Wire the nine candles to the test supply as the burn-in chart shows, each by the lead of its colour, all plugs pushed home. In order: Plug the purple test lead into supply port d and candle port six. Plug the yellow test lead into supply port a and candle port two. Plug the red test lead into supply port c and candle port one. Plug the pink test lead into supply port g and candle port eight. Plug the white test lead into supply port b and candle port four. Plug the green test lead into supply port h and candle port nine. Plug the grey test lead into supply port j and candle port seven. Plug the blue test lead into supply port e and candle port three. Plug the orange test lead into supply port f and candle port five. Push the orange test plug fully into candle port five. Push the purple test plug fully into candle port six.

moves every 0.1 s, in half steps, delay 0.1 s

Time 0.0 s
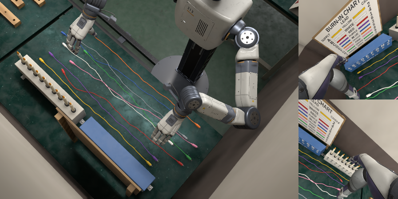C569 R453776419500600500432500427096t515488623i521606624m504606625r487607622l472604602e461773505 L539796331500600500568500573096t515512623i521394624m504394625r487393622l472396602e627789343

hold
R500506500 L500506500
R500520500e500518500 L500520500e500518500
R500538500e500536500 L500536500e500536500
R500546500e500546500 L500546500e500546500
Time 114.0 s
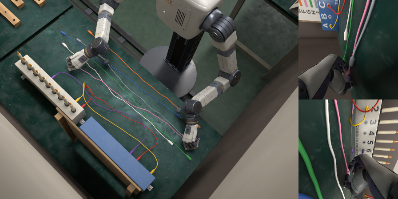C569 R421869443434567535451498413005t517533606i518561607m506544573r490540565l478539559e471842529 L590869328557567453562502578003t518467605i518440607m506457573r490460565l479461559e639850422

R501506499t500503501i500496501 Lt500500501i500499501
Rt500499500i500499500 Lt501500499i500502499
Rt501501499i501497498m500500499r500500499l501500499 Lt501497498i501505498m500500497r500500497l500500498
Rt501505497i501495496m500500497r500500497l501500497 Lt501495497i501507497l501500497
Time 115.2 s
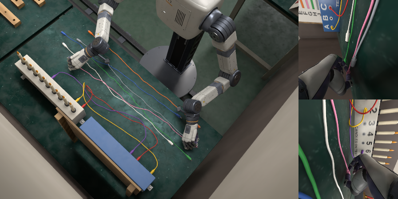C569 R422866442434568534453498412000t518535606i518558607m507543567r491540559l479540553e471842529 L589866328556567451564502577001t518465606i518442608m507456565r490460559l479460553e639850422

R494462500493472484500t501507496i501494497m500500497 L451452516501534499500m500499498l500499498
R484466498493468484500t501508496i501493497m500501498r500501499l500501499 L426464521501540499500r499499499
R476470498495466483500r499501499l500501499 L403478523500542500500m500499499
R469476499496464484500t501509495i502492496m500501499 L390488527500542500500r499498499
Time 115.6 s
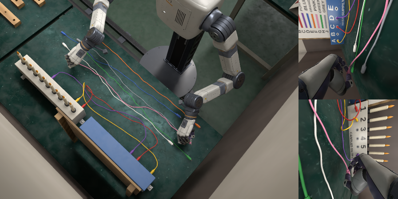C569 R420859441437576516474499404001t518535606i518558608m507544563r490541557l478541552e463833537 L575857331541567438583501556001t518465606i518442608m507455563r490458556l478458551e642847415

R463482499496464484500t501511494i502490495r499501499l500501499 L387492527500542500500t501493496i502507496
R462488500498466486500t502512493i502489494r500502499 L387492527501542501500t501491495i502509495
R460490499499466490500t502514492i502488493 L389494525501542501500t501489494i502510494
R462492500500466492500t502515491i502486491 L389492525501542501500t501488494i501511493
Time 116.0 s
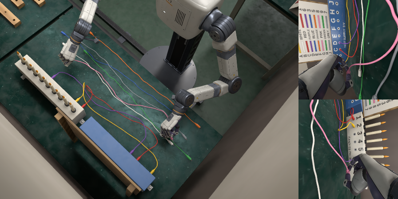C569 R413856440442581501497499400000t518536606i523557608m507545563r490543556l478542551e457824543 L551856336522567429595501530001t518465606i519442608m507455562r490457556l478458551e635846408

R459492500500466494500 L388492524500544500500t502487493i502513492
R459490500500466497500t503515491 L386492525500544500500t502485491i503514491
R462492500500466500500i502485491 L389494525500542500500
R462492500499466501500 L389492525501542501500
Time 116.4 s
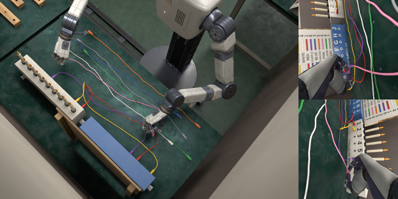C569 R406855439445583490518500402001t517535606i518558608m507545563r490543556l478542551e453817545 L531854340503566425600500505001t518465606i519442608m507455562r490457556l478458551e628845401

R463494499498466504500 L389492525501542501500
R462494498497464508500 L388492524501544501500
R463496493495464510500 L386492525503544500500
R463500490494466511500 L395496517503542500500
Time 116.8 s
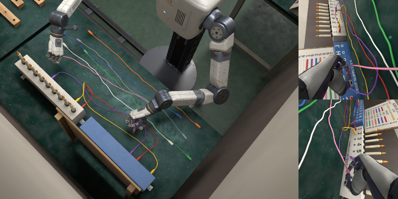C569 R398853439446580475541500409001t517535606i518558608m507545563r490543556l478542551e450813543 L507853345482567428597500475001t518465606i519442608m507455562r490457556l478458551e617842393

R465502486493466513500t503514492i503487492 L408502504501542501500
R466506485492466515500t503510495i502491495 L428510491500544500500e456464462
R471508481490466515500t502508496i501493496m500501500 L450514479500544500500
R478510482490468515500 L468514478501540501500
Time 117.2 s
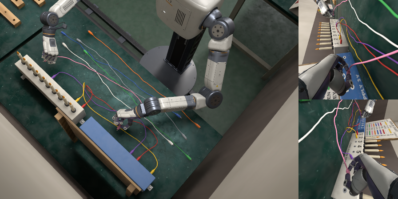C569 R391854435447574459561500421001t518535606i518558608m507545563r490543556l478542551e450815537 L489853346462567436586499448001t518465606i519442608m507455562r490457556l478458551e605835384

R486508485490472512500 L482508481501532501500
R492504491493482510500 L493504490501522501500t502487493i501513493
L499500496t502491496i501508496
Lt501494497i498506496
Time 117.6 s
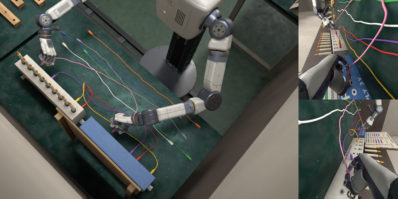C569 R389855432449567445573500432002t518535606i518558608m507546563r490543556l478542551e450818530 L486855343450567445574500432000t518464606i524443608m507455562r490457556l478458551e602829379

Lt502494497i495506496
hold
Li501506497
hold
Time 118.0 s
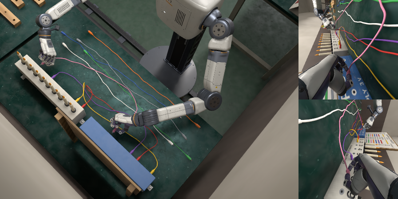C569 R389855432449567445573500432002t518535606i518558608m507546563r490543556l478542551e450818530 L486855343450567446574500432002t518465606i518442608m507455562r490457556l478458551e602829379

hold
hold
R493510496504492496500 L495510494504506496500t501492496i500507496
R489518491509486492500t501509495i501492496 L488516490506512495500t501491496i500508496
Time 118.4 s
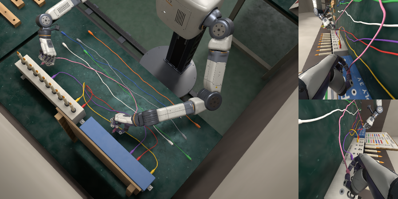C569 R389855432449567446573500432002t518535606i518558608m507546563r490543556l478542551e450818530 L486855343450567446573500432001t518465606i519442608m507455562r490457556l478458551e602829379

R489516488507488493500 L486514488504510496500
R493508490503494497500 L490510493
R497502494 L496502496
L499498499
